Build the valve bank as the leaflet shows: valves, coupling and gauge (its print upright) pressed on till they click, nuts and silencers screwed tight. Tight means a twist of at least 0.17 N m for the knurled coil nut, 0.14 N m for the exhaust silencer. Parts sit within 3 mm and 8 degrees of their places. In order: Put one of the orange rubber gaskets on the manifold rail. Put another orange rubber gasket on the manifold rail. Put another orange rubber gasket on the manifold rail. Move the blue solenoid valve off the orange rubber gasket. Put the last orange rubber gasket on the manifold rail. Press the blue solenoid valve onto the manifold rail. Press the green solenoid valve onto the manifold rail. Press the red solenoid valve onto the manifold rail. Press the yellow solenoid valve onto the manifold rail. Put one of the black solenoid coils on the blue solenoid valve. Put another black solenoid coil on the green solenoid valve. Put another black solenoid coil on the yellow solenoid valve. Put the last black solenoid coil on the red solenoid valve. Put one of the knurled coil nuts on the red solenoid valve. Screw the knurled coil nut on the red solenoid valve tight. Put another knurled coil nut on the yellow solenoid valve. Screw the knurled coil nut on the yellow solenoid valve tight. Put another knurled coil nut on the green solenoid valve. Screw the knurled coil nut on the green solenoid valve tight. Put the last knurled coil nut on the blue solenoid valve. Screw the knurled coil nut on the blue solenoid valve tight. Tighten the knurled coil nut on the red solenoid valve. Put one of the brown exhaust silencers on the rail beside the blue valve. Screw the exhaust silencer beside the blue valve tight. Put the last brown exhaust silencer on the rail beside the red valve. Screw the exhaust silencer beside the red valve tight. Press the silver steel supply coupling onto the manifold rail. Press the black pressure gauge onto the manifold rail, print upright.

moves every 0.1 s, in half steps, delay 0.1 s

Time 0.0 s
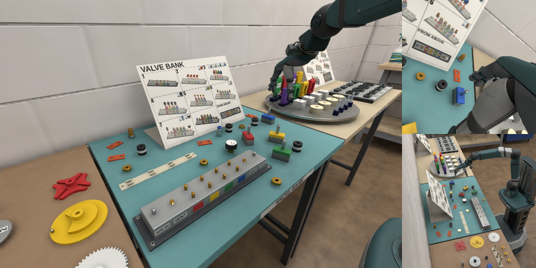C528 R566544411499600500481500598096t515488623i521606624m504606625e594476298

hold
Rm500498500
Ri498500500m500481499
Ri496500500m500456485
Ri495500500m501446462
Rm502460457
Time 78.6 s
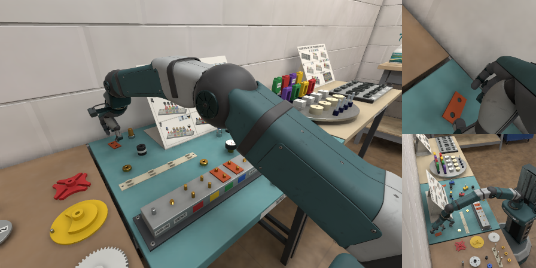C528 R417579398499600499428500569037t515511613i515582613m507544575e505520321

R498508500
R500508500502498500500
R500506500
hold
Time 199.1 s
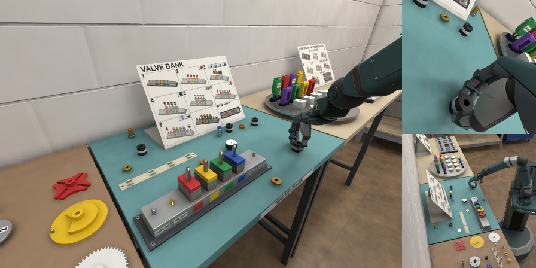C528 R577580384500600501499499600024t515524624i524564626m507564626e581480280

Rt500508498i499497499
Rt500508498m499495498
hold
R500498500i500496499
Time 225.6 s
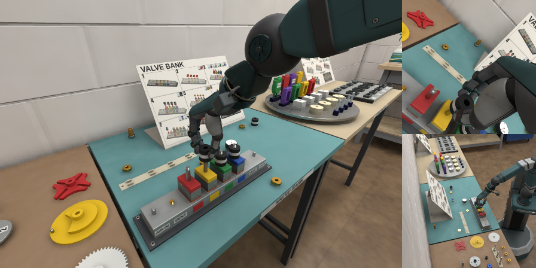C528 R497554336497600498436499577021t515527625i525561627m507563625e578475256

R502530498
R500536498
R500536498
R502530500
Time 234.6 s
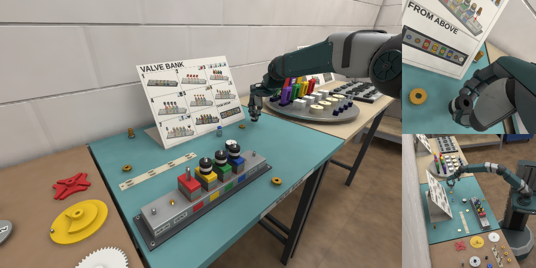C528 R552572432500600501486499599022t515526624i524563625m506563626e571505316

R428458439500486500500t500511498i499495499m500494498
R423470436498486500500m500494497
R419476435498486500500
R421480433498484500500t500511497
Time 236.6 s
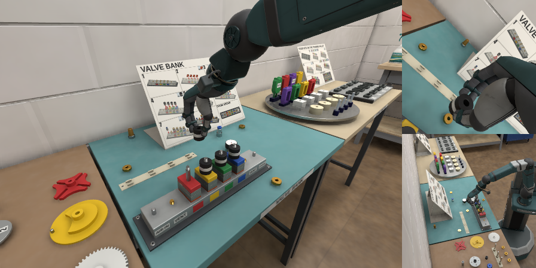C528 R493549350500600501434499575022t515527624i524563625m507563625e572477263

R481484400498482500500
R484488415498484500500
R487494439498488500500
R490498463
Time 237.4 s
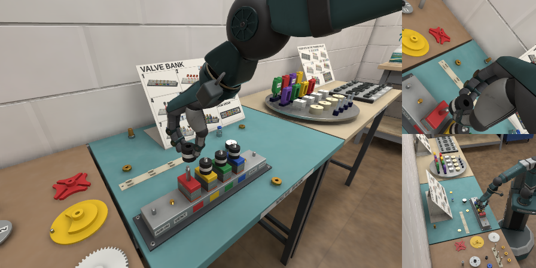C528 R489547328500600501424499566022t515527624i524563625m507563625e578475255

hold
hold
R496502501
R494508501
R495514503
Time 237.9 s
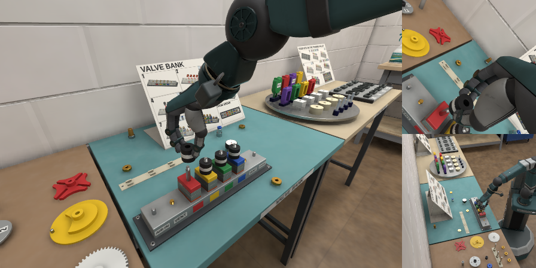C528 R488547328500600501424499565022t515527624i524563625m507563625e578475255

R498520500
R500522502
R500522500
R500522500
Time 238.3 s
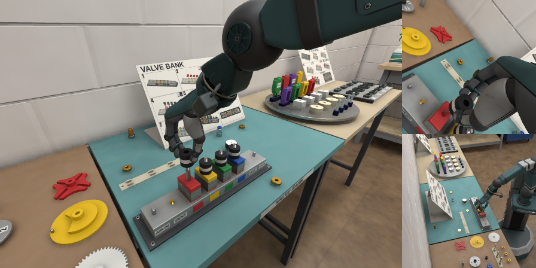C528 R488551329500600501424499565022t515527624i524563625m507563625e577476256

R500524500
R500524500
R500528500
R500528500
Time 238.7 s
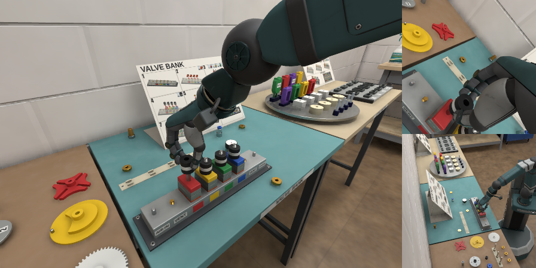C528 R488556328500600501424499565022t515527624i524563625m507563625e575476257

R500524500
R500518500
R500512500
R500506500
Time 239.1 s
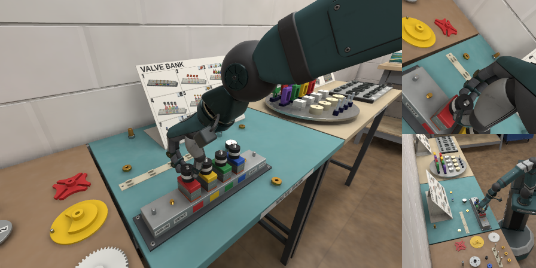C528 R488560328500600501424499565022t515526624i524563625m507563625e574476258

hold
hold
hold
Rt500505499i500497499m500497499
Rt499500500i500499500m500499500
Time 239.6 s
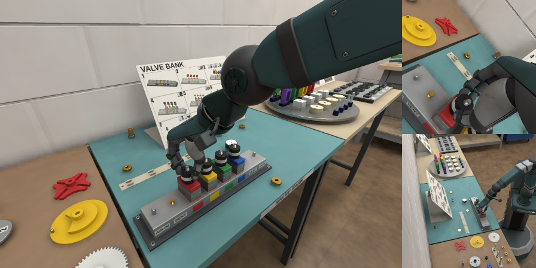C528 R488561328500600501424499565022t515527624i524563625m507563625e574476258

Rt500498500i500502500m500502500
Rt500496500i500505500m500504500
Rt500491500i500512500m500512500
hold
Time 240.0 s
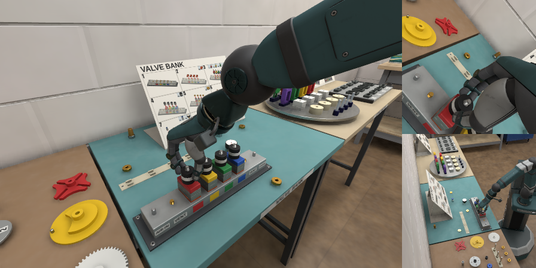C528 R488561328500600501424499565029t515523624i524566625m507567625e574476258

Rt501497500m500507500
hold
hold
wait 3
R500490500
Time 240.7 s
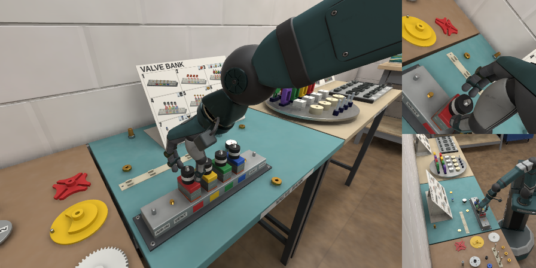C528 R488561328500600501424499565043t515518624i524575625m507576625e574476258

R500476500
R500462498
R502458498
R502466500
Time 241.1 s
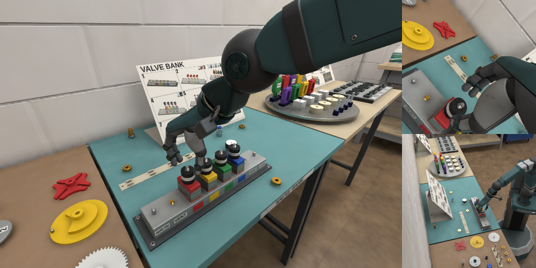C528 R488555328499600501424499565043t515518624i524575625m507576625e576476257

R500482500
hold
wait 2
Rt500499500i500501500m500499500
Rt499493501i498509501m499491497
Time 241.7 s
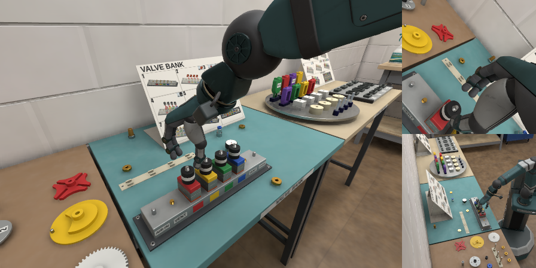C528 R488552328500600501424499565043t515518624i524576625m507576625e577476256

Rt500482501i496519501m498475479
Rt500476500i493525499m499470459
Rt500478498m501480460
Rt500487497i495511497
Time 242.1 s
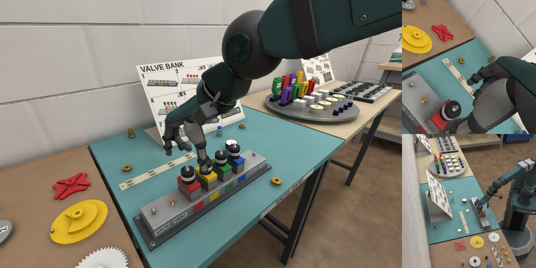C528 R488552328500600501424499565061t515497625i519599626m505546593e577476256

Rm501498491
Ri499502499m500500495
Rm500501496
Rt500499500
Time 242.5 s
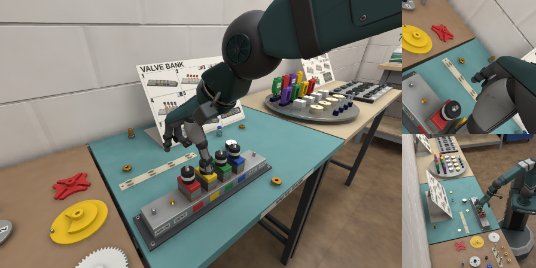C528 R488552328500600501424499565071t515488623i515605624m506544575e577476256

hold
R498500502t500508502i500492502
R488498511t500517502i500482502
R472496520
R456502532500498500500t500511500i500489500
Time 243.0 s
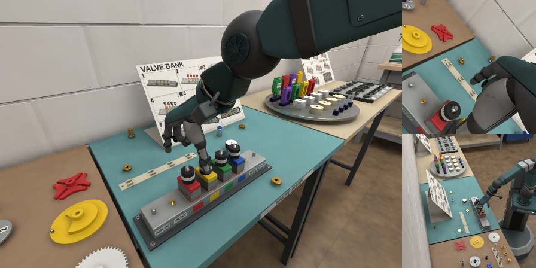C528 R486552330499600501424499565054t515499625i515592626m506544575e574476258

R445508538t500509500i500490500
R440514543500498500500t500510500i500489500
R438518544t500510500i500489500
R436520544t500509500i500495500
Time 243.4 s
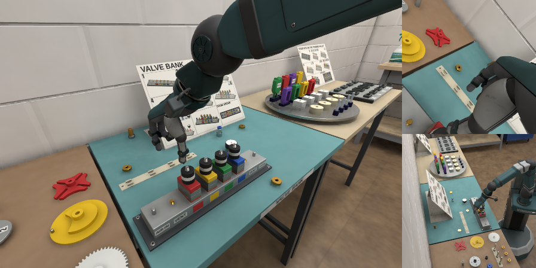C528 R477553336500600500424500565037t515510625i515580626m506544575e566478265

R436518544500498502500t500509500i500495500
R436518544t500501499i500495499m500500499
R438520544t500501500i499497500
R437522542t500502499i500497499
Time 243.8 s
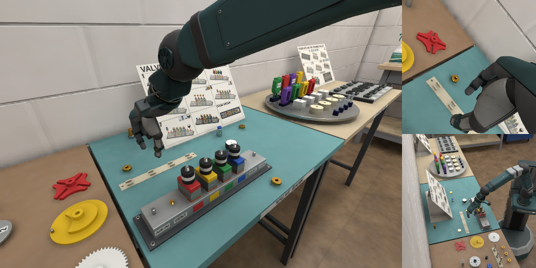C528 R463557346500600500423500564024t515520625i516573625m506544574e554483275

R437524542502498502500t501508499i501494499m500500498
R437526542t500501500i500499500m500500501
R439530539t500504500i500496500m500500499
R444538536t499498501i499503501m500500501
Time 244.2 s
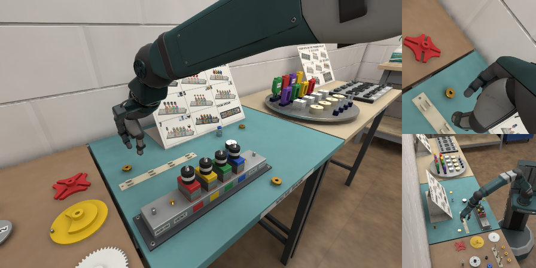C528 R449563355500600500422500563018t515523624i516569625m506544573e540494286

R450546533500498500500t500499500m500500501
R464546524
R477542515
R491530506
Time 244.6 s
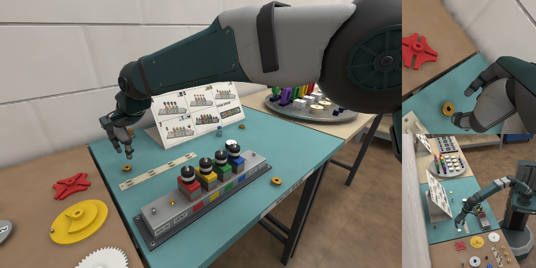C528 R440572361501600500422501562020t515522624i515571626m506544574e532503292

R496520503
R500514500
R500508500
hold
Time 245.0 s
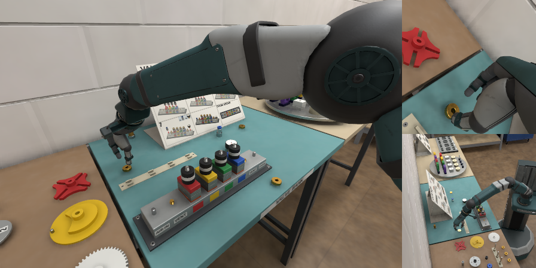C528 R439576362500600500422500562020t515522624i515571626m506544574e531504292

hold
hold
R504510499
R507520496
R506526499
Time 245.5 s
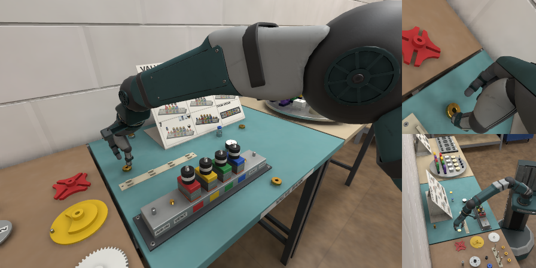C528 R439577362500600500422500562020t515522624i515571626m506544574e531504292

R502524500
R500522500
R500516500
R500508500
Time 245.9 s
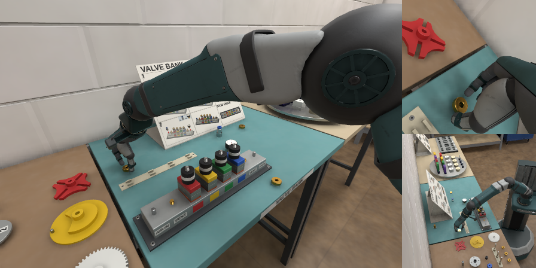C528 R440582362500600500422500562020t515522624i515571626m506544574e531505293

hold
hold
Rt500505500i500494499
hold
Ri500494500
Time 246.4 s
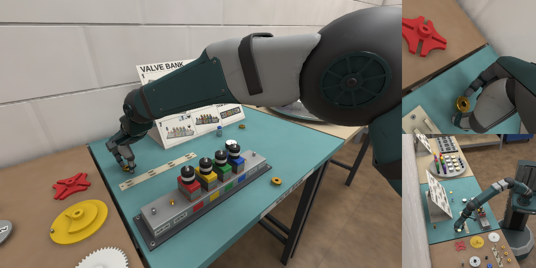C528 R440583362500600500422500562017t515524624i515568625m506544574e531505293

Rt500504500i500496500
Ri500496500
Rt500499500i500499500
Rt500503499i500495499m500500499
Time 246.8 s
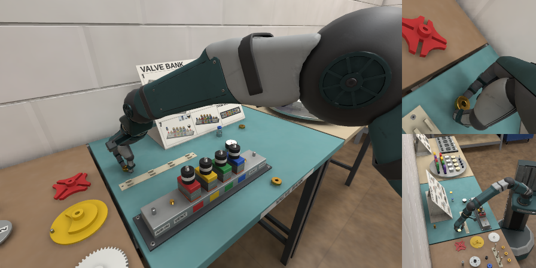C528 R440583362500600500422500562012t515527624i515565626m506544574e531505293

Rt500508498i501492498m500500497
Rt501510498i502490497
Rm500500497
Rt501510497i502490497m500500497
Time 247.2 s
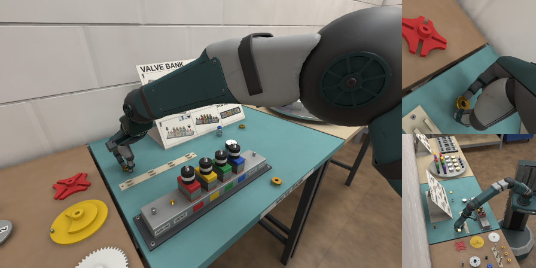C528 R440583362500600500422500562010t516528624i516563625m506544571e531505293

Ri501491497m500500497
R500498500m500500497
R500494500t500510498m500500497
R500486500
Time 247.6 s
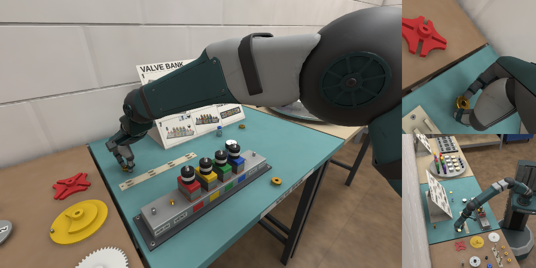C528 R440583362500600500422500562010t516529624i516563625m506544567e531505293

R502470500m500500497
R502452500
R500442500
R500446498500500500500m500501498
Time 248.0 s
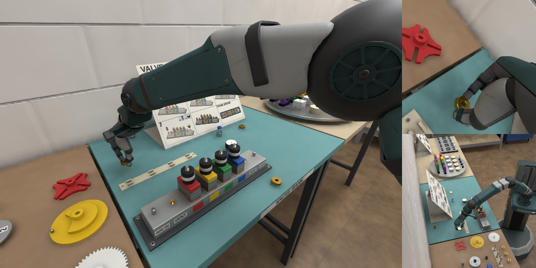C528 R440574362500600501422500562010t516529624i516563625m507544564e532503292

R500464498
hold
hold
hold
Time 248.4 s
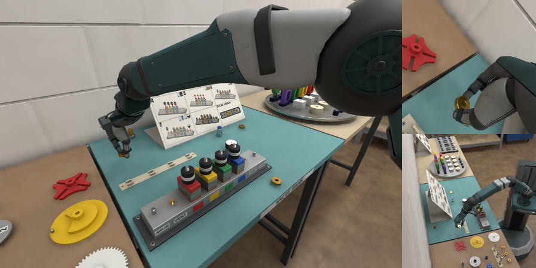C528 R440570361500600501422500562010t516529624i516563625m507545563e533502291

hold
hold
R500500502
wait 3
B497500499
B487500500
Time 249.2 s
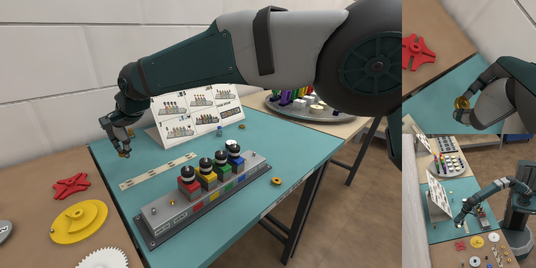C528 R440570362500600501422500562010t516529624i516563625m507545563e533502291

B472500500
B457500500
B446500499
R500498500 B440500499
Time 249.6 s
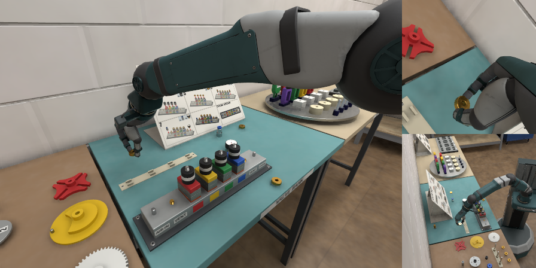C528 R453570364500600501422500562010t516529624i516563625m507545563e548502294

B437500499
B438500500
B443500500
B453500500
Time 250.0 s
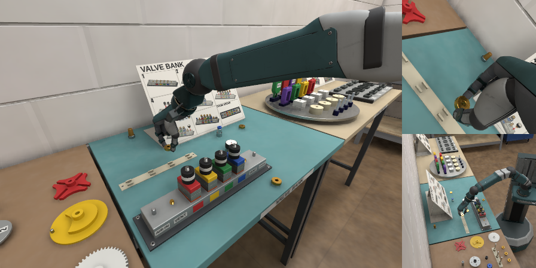C528 R478570369500600501422500562010t516529624i516563625m507545563e573502299

B466500500
B481500500
hold
hold
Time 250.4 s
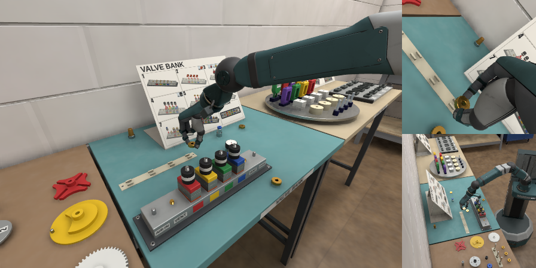C528 R490569372500600501422500562010t516529624i516563625m507545563e582502301

hold
hold
hold
hold
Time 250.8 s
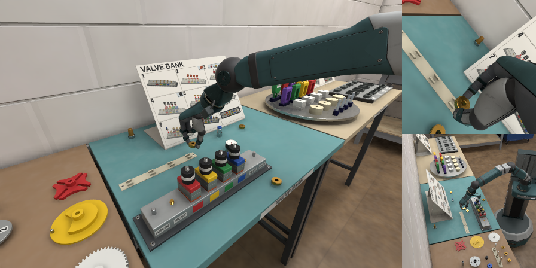C528 R489570372500600501422500562010t516529624i516563625m507545563e582502301

R498484480500498500500
R497468458500494500500
R494456434500490500500
R494456422500490500500
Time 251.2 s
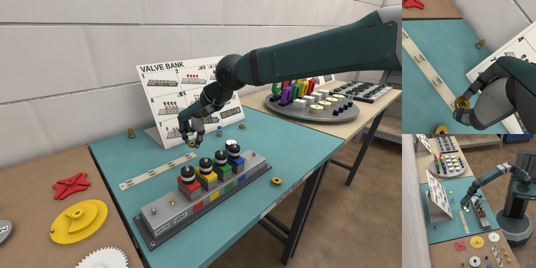C528 R489566366500600501420500560010t516529624i516563625m507545563e584498297

R490458414500488500500
R491460410500488500500
R495460409500486498500
R499460408500486498500
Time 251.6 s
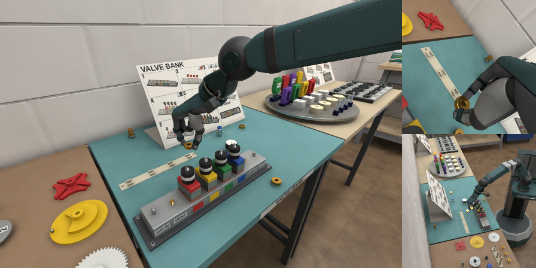C528 R487557349499600501415499553010t516529624i516563625m507545563e589491288

R502464414500488498500
R502470422498490500500
R502480440498492500500
R500488459500494498500
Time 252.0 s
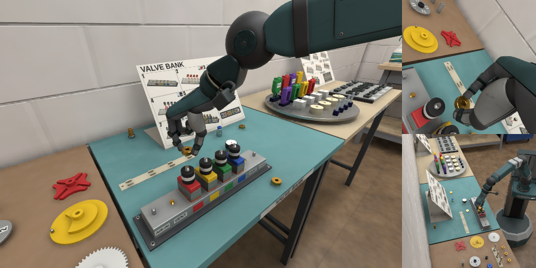C528 R488551334500600501412499547010t516529624i516563625m507545563e593487282

R499496478500496498500
R498502488
hold
hold
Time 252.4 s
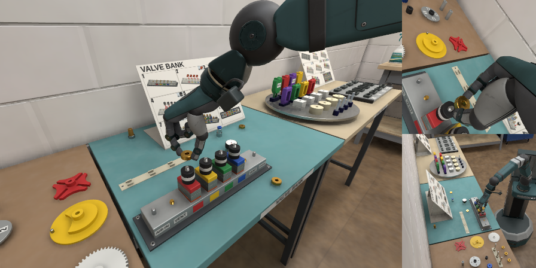C528 R488550328500600501410500544010t516529624i516563625m507545563e594486280

hold
R498512500
R498522502
R498524502
R500520500
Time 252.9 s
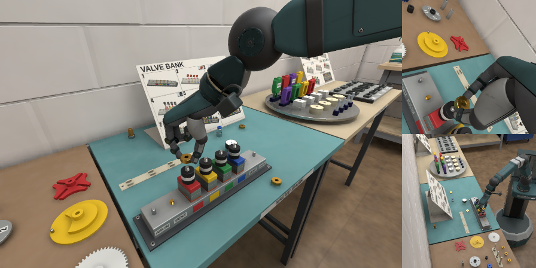C528 R488552328500600500410500544010t516529624i516563625m507545563e594486280

R502514500
R500510500
R500506502
R502506500
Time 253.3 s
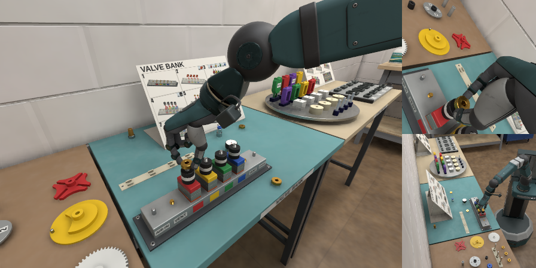C528 R488556329500600500410500544010t516529624i516563625m507545563e593486280

hold
R500502500
hold
hold
Rt500504499i500497499m500500501
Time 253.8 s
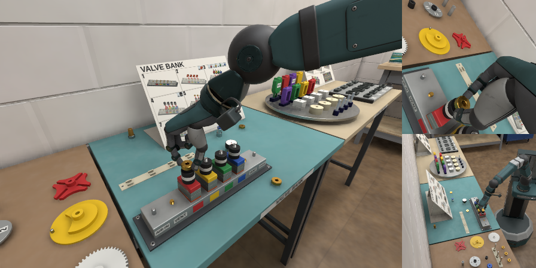C528 R488556328500600500410500544010t516529624i515563625m507545563e593486280

Rt500496500i500504500m500500502
Rt499495500i502504500m500500503
Rt493497500i507502500m500500503
Rt488502500i512498500
Rt486506500i513494500m500500502
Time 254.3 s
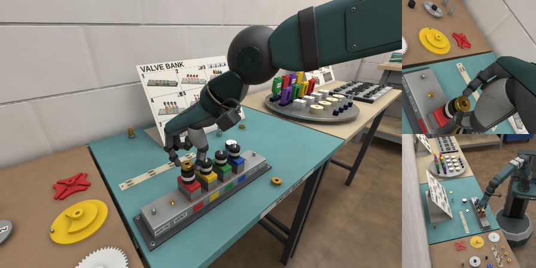C528 R488556329500600500410500544016t509525624i523566625m507545566e593486280

Rt491508500i509493500
Rt498508500i502493499
Rt505510499i496491498m500500501
Rt507510499i494490498
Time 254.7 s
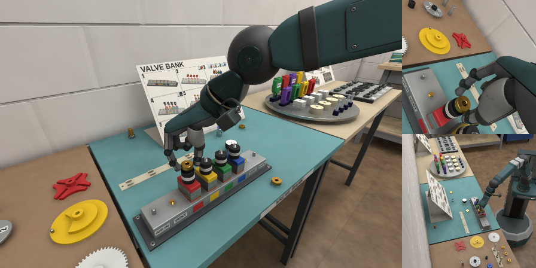C528 R488556329500600500410500544002t502534624i530557624m507545568e593486280

Rt507505500i495494499m500500501
Rt507504500
Rt508504499i495495497
Rt509505498i494495497m500500501
